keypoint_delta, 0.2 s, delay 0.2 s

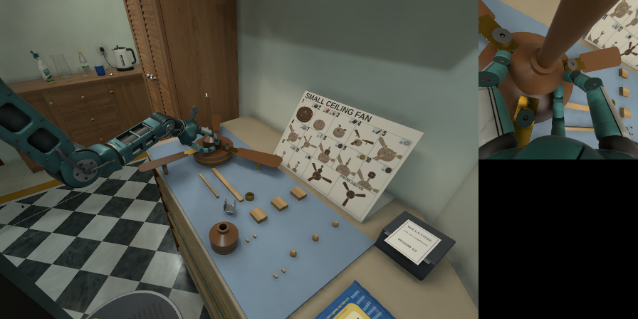R -117 472 773, 71 65 27, 39 -4 -92, 62, tips 0 -86 150, 14 8 155, -13 8 155. Base. Camera 566, -1 58 81, 100 2 0

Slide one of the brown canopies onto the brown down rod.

R500500500498501506503500495t500497500i503501499m499500500 B500500500
